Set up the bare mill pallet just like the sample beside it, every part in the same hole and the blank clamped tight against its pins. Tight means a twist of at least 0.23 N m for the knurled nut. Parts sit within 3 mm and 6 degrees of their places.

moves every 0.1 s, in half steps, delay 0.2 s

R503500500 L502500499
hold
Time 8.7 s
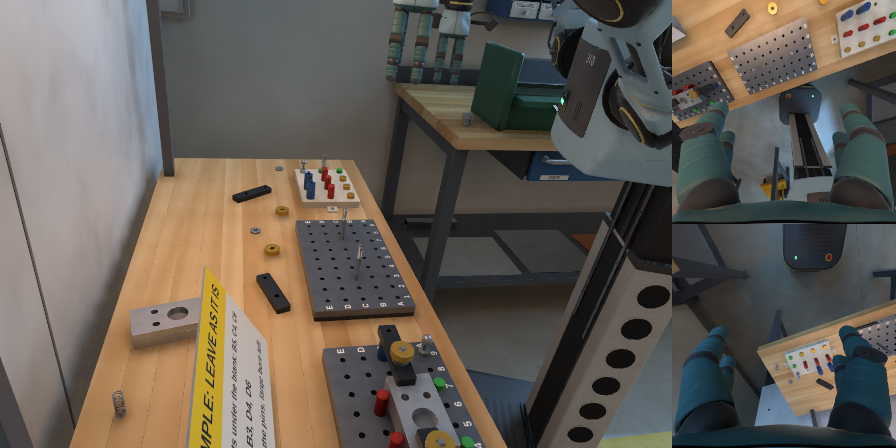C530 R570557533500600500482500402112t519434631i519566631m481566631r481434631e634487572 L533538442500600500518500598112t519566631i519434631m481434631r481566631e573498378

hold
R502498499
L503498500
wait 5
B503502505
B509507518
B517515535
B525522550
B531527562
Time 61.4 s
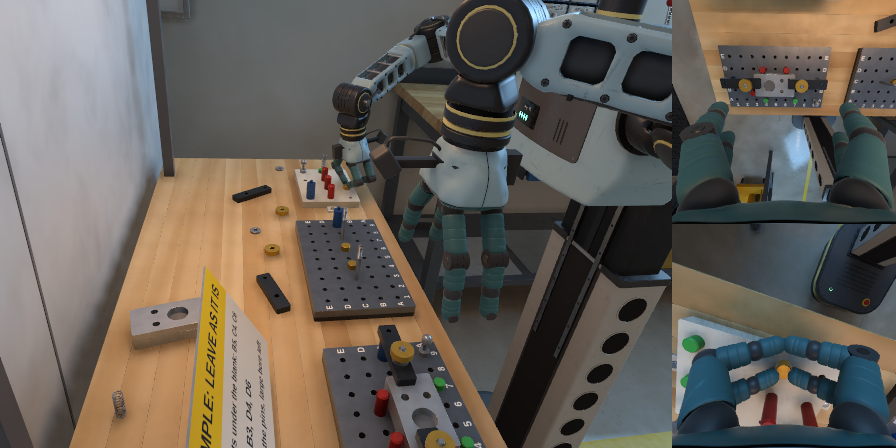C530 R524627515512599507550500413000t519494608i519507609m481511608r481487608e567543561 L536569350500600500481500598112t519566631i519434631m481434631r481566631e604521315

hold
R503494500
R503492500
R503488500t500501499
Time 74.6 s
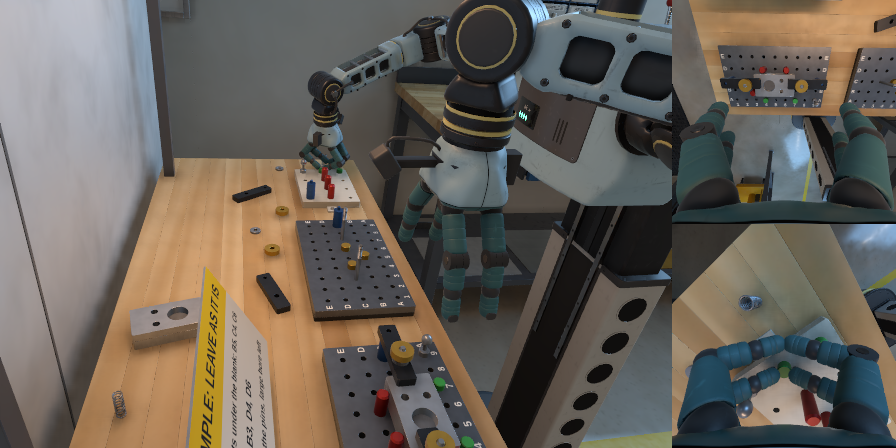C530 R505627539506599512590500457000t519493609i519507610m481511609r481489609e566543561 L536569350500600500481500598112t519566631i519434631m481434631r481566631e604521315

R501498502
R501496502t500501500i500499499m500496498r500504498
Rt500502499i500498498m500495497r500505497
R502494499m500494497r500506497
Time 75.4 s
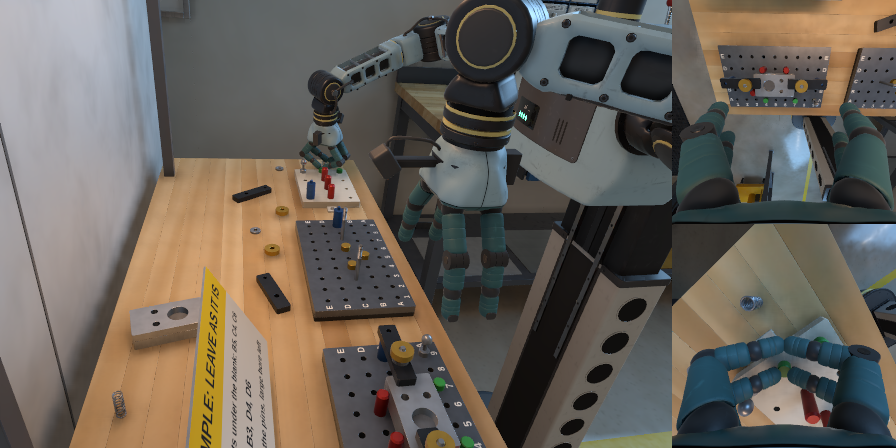C530 R505626539507599513590500457000t519493608i519507608m481511609r481489609e567543561 L536568350500600500481500598112t519566631i519434631m481434631r481566631e604521315

R503470500t500501499i500499498m500496497r500504497
R502464499t500503499i500497498m500493496r500507496
R502462499t500503498i500496497m500493495r500507495
R503472500t500502500i500498499m500495497r500505497
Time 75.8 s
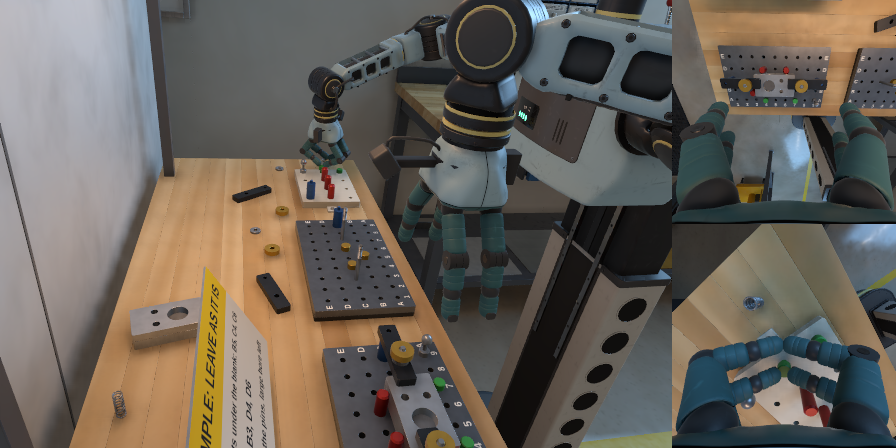C530 R505623539506599512590500457000t519493608i519506608m481511609r481489609e568542561 L536568350500600500481500598112t519566631i519434631m481434631r481566631e604521315

Rt500499500i500501500m500497498r500503498
hold
hold
Rt500501499i500498499m500496497r500504497
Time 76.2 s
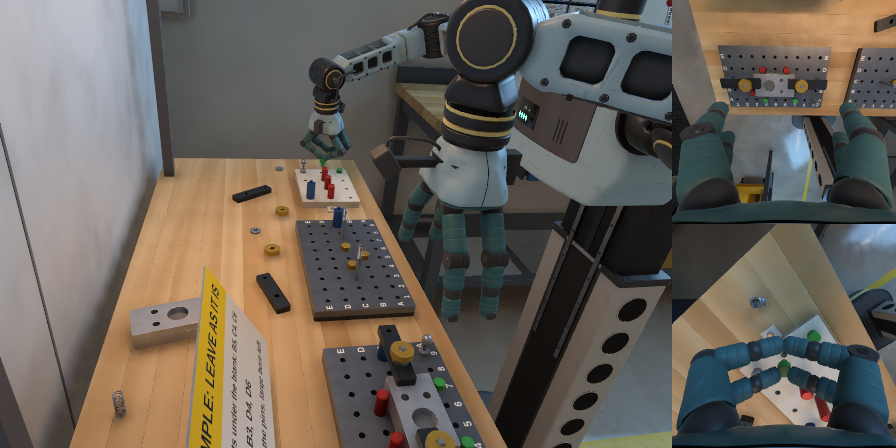C530 R505619539506599513590500457000t519493608i519507608m481511609r481489609e569541562 L536568350500600500481500598112t519566631i519434631m481434631r481566631e604521315

Rt500503499i500496498m500493496r500507496
R502498499t500503498i500495497m500493495r500507495
R502488496t500501500i500498499m500494497r500505497
R505474488t500500501i500501500m500497498r500503498
R514452464
R525438437
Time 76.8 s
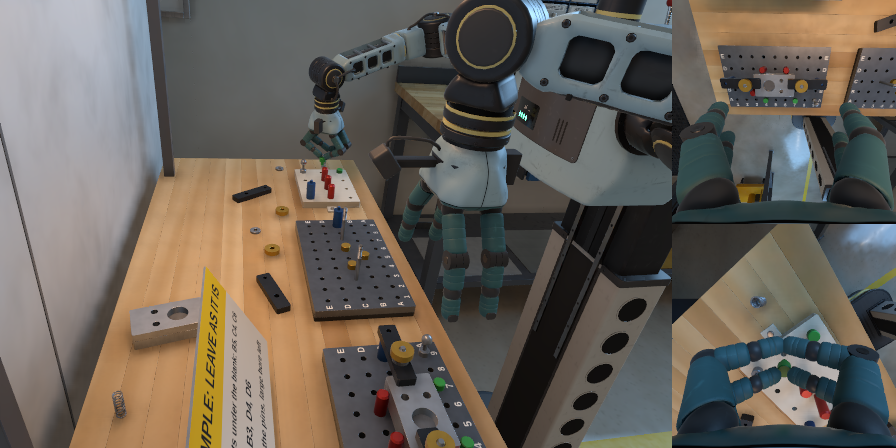C530 R505617538506599512590500457000t519493608i519506607m481511610r481489610e569541562 L536568350500600500481500598112t519566631i519434631m481434631r481566631e604521315

R537440399
R548456369t500501498i500497498m500495496r500505496
R557474348500500500500t500503498i500495497m500493495r500507495e452512481
R559488339e436514471
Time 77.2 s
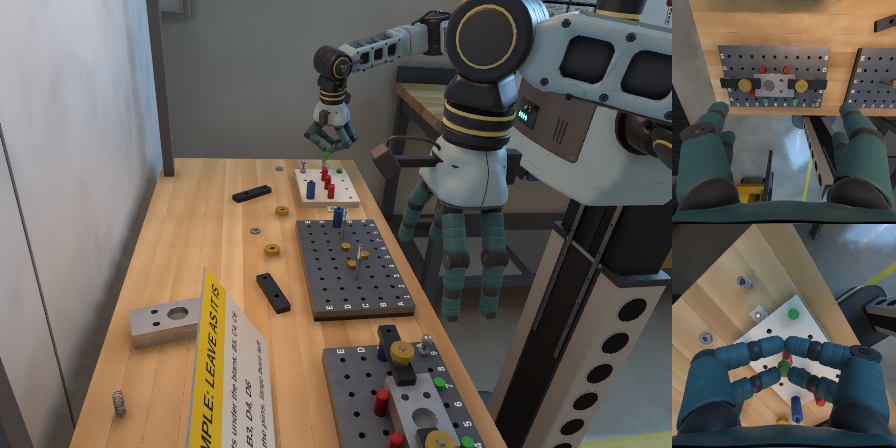C530 R510609525506599513590500457000t519493608i519507608m481511610r481489609e568540562 L536568350500600500481500598112t519566631i519434631m481434631r481566631e604521315

R561494334t500499500i500500501m500497498r500503498e419518458
R562498333t500499500e408526445
R564498332
R564500332
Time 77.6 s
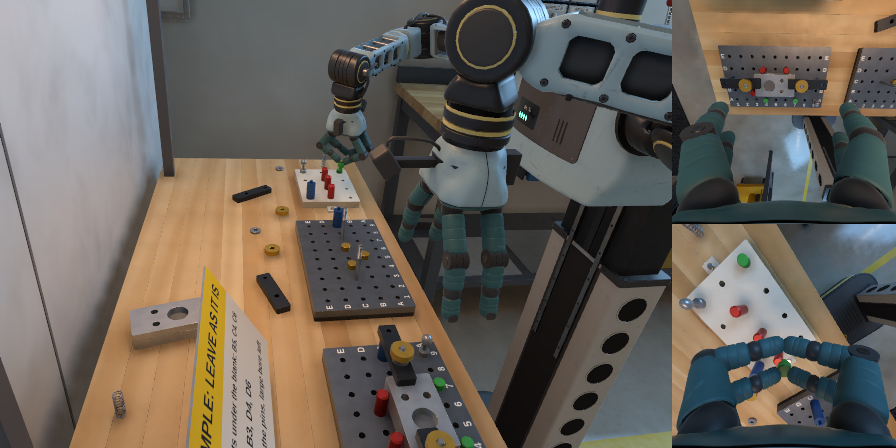C530 R517607503505599513590501457000t519493608i519506608m481511610r481489609e561542558 L536569350500600500481500598112t519566631i519434631m481434631r481566631e604521315

R564500332t500502499i500498498m500494496r500505496
R562504336t500503498i500496497m500492495r500507495
R556514357
R547530380t500499500i500501500m500497498r500503498
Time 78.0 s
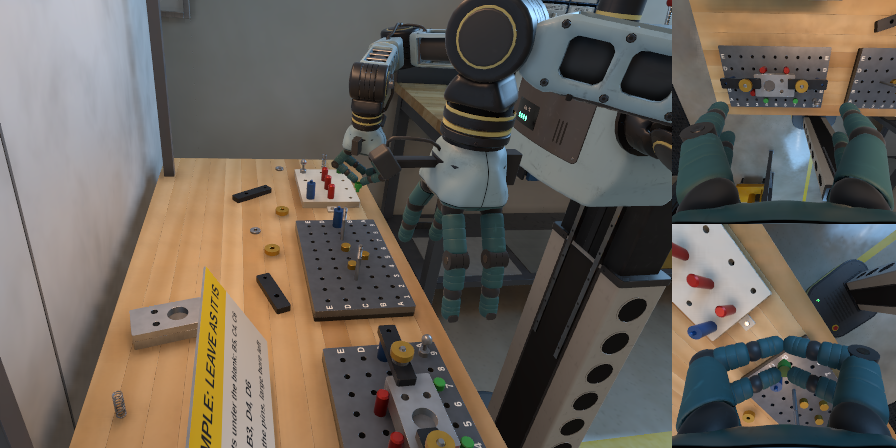C530 R527607474506599514590501457000t519493608i519506608m481511610r481489609e541549542 L536569350500600500481500598112t519566631i519434631m481434631r481566631e604521315

R533550419t500499500i500501500
R521566451
R513564478t500501499i500499499m500496497r500504497
R506552492t500503499i500496498m500493496r500507496
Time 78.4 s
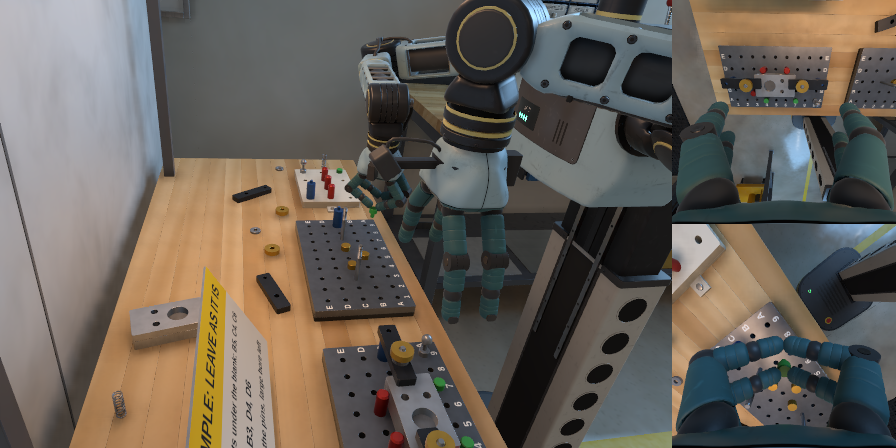C530 R533614459506599514590500457000t519492608i519507608m481511610r481489609e533555528 L536569350500600500481500598112t519566631i519434631m481434631r481566631e604521315

R504532499t500503498i500495497m500493495r500507495
hold
Rt500500501i500501501m500497498r500503498
hold
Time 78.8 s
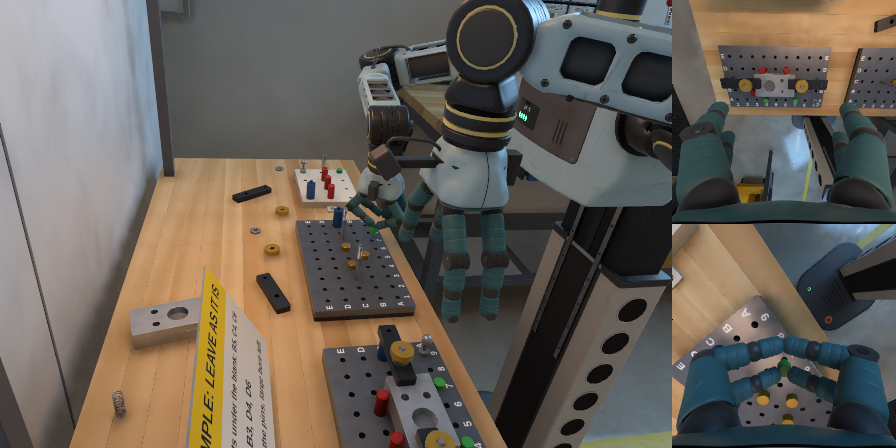C530 R534620458506599513590500457000t519494607i519506607m481511610r481489609e533558527 L536569350500600500481500598112t519566631i519434631m481434631r481566631e604521315

Ri500501500
hold
Rt500501498i500497498m500494496r500505496
Rt500503498i500495497m500492495r500507495
hold
Rt500499500i500501500m500497497r500503498
Rt500499500i500501500
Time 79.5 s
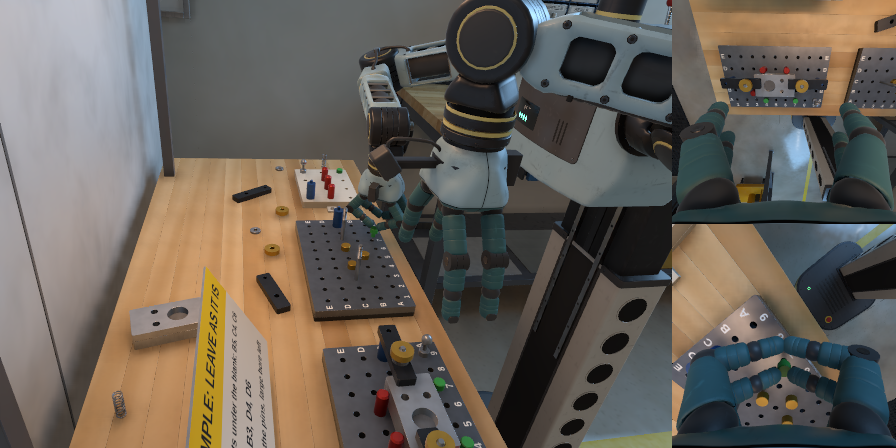C530 R534620458506599513590500457000t519494608i519506607m481511610r481489609e534559527 L536569350500600500481500598112t519566631i519434631m481434631r481566631e604521315

hold
Rt500501499i500499499m500496497r500504497
Rt500503499i500496498m500493496r500506496
Rt500503498i500495497m500492495r500507495
